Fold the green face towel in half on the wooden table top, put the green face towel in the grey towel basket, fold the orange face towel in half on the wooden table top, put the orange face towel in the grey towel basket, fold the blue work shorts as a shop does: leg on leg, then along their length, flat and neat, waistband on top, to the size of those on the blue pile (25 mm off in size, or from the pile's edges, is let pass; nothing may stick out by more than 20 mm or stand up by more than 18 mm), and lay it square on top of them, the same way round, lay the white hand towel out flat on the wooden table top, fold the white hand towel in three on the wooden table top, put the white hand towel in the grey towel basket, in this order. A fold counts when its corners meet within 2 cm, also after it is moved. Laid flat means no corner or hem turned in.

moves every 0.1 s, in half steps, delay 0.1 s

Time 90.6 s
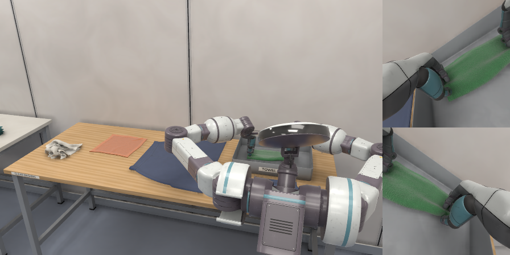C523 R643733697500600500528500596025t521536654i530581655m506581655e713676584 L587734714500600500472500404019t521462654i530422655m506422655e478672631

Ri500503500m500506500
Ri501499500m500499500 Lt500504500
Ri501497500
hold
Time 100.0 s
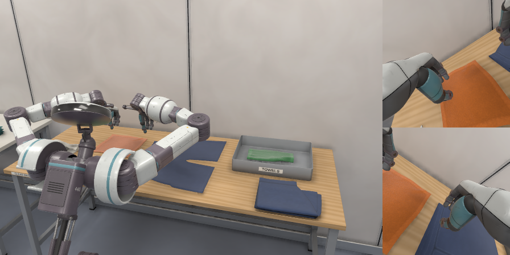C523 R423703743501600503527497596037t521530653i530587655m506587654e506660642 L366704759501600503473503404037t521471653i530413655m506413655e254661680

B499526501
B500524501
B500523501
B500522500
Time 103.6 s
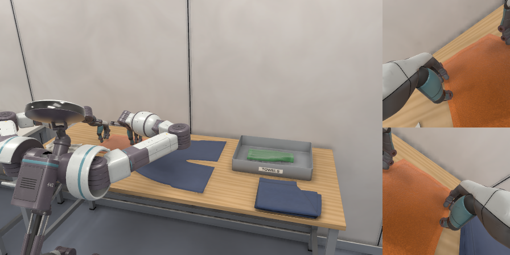C523 R402733750501600503530497595036t521530654i530587655m506586654e482675646 L345734768501600503470503405037t521471653i530413655m506413655e231672693

R500518500 L500520500
R500508500
R500510500 L500506500
Rt501499499m500501500
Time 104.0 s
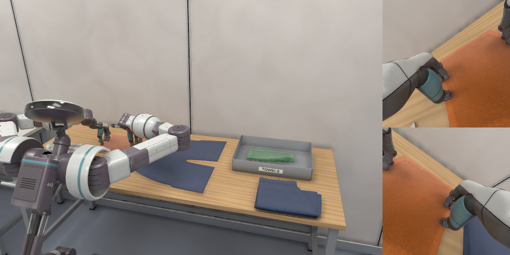C523 R402736750501600503530497595036t521530654i530587655m506586654e482677647 L345737768501600503470503405037t521470653i530413655m506413655e231673693

hold
Rt501501500i500498500m500499500 Lt501498500i500502500m500502500
Rt501503500 Lt501496500
Rt501508499i500495499m500498500 Lt501492499i500504499m500503499
Rt501513498i500492498m500496499 Lt501487497i500507498m500504498
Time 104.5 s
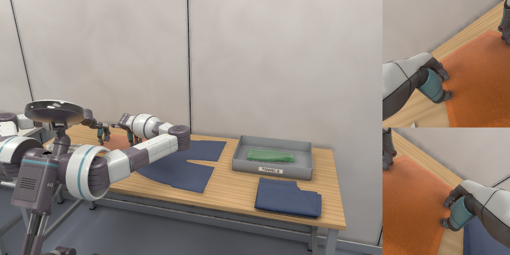C523 R402736750501600503530497595035t521530653i530586655m506586654e482677647 L345738768501600503470503405035t521470653i530414655m506414655e231673693

Rt501514497i500492498m500496499 Lt501487497i500508498m500504498
Rt501510498i500494499m500496499 Lt501490497
Rt501506499i500495500m500497500 L499504502t501494499i500504500m500502500
Rt501504500i500496500m500497500 Lt500496499m500502500
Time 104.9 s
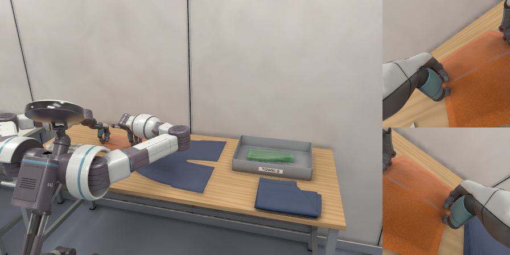C523 R402736750501600503530497595017t522543650i530578653m506582653e482677647 L345738768501600503470503405016t522457651i530422653m506418653e231673693

Rt500503500m500497500 Li500502500
Rt500504499i500496499m500497500 Lt500497499i500503499m500503500
Rt500504499i500495499m500497500 L502504501t500497500i500503499m500503500
R500506500m500497500
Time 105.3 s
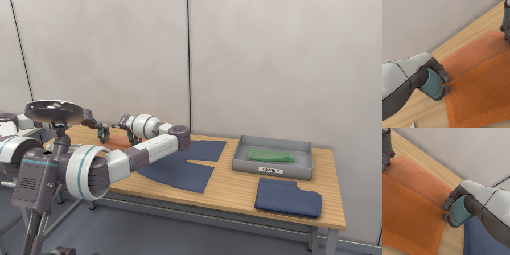C523 R402736750501600503530496595009t522547650i530575653m506578653e482677646 L345738768501600503470503405010t523453650i530425653m506421653e231674693

Rt500504499 Lt500497500i500502500m500502500
Ri500496499m500497499 Li500503500m500502500
Rt500504499 L500504500t500497499m500502500
R500508500t500504499m500498500 Lt500496499i500504499m500503500
hold
Rt500505499i500496499m500499500
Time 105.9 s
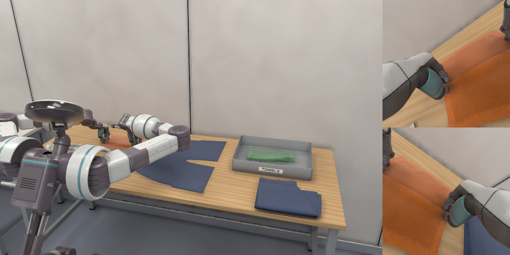C523 R402737750501600504530496595005t522548650i530573653m506575653e482677647 L345738768501600503470503405005t523451650i530427653m506424653e231674693

Rm500498500 Lt500496499i500504499m500502500
Ri499495499
L499506502
Rt500506499m500498500 Lt500495499m500502500
Ri500495499 Li500504499
Ri500494498
Rt501507498m500497499 Li500505499m500502499
Ri500493498 Lt500495498
hold
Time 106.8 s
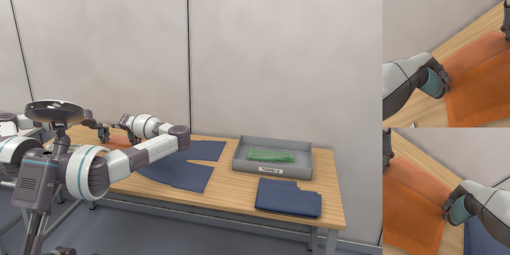C523 R402736750501600504530496595003t522549651i529572653m506572653e482677647 L345738768501600503470503405003t523450651i530427653m506427653e231674693

Li500505499m500502500
Lt500494499
Rm500498500
R500508500i500493498 L502504501i499506498m500502499
R500500500t500507498 L502498501t500493498m500503499
R500488500497500500500t500508498 L500486503497500500500i500507498
R502472501496500502500i500494498m500498499 L499470502i500507498
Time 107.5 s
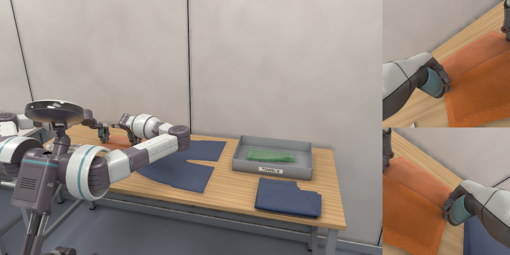C523 R402736750501600503530497595000t522550651i530571653m506570653e482677647 L345738768501600503470503405001t522450651i529428654m506428653e231673693

R502458501496500502500i500494498 L500454500496500502500t500493498
R501452498t500508497i500493498e497470500 L500450497496500502500m500502500e502480501
R500452497497500500500 L500450497e504482501
R498452499 L500454497i500507498e501482498
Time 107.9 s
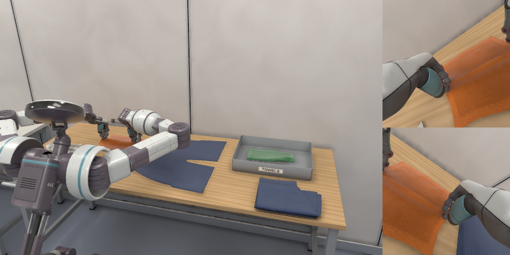C523 R402728750500600501530499595000t522551651i530571654m506569652e482673646 L345729768500600500470500405000t523449651i530428654m506430653e231669693

R497452498m500499500 L500450497t500492498i500508498m500502500e501480498
R498454493 L499454494t500492497e501480498
R499454492 L499454492t500491497e500482497
R498450493 L499452492i500509497m500502499e498480496
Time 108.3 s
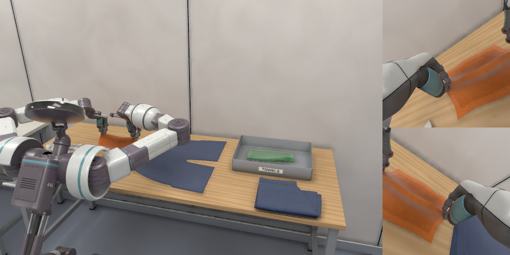C523 R402718749500600500530500595000t522551651i530571654m506569653e482668646 L345719767500600500470500405000t523449652i530429654m506431653e231666693

R497452490 L497452490e498482496
R495458489 L495456489e498482496
R497452490 L497452490e496480495
R497458488 L497458488t500491497e497484498
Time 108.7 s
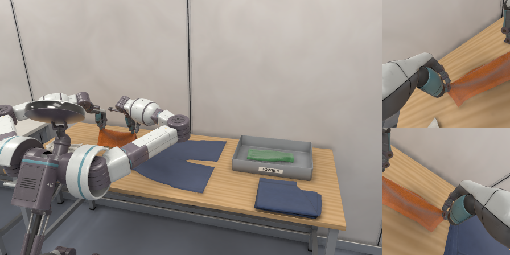C523 R401708747500600500530500595000t522551651i530571654m506569653e482663645 L344709765500600500470500405000t523449652i530429654m506432653e230662692

R497462490 L497462488
R498472493 L499472492
R498482496 L499482494
R500490497
